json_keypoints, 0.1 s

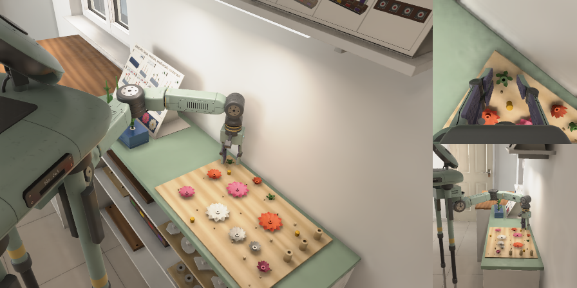R 688 -368 32, 4 -3 -100, 2 -100 3, 45. Base. Camera -362 -563 878, 78 19 -59, 29 -95 7
{"arm": {"points": [683.3, -364.0, 152.3, 687.3, -335.3, 31.4, 688.4, -400.0, 33.4]}, "base": [0.0, 0.0, 0.000]}

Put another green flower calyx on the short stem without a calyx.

{"arm": {"points": [683.3, -364.0, 150.3, 687.3, -335.3, 29.4, 688.4, -400.0, 31.4]}, "base": [0.1, 0.0, 0.000]}
